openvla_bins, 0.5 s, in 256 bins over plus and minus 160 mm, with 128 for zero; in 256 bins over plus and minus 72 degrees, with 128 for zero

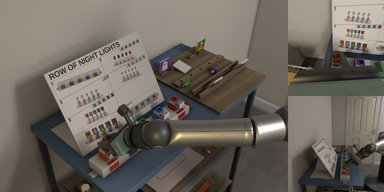R -120 140 1036, -70 18 70, 53 -52 67, 26. Base. Camera 1703, 0 -80 -61

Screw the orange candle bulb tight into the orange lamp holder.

128 127 128 128 126 127 71 128 128 128
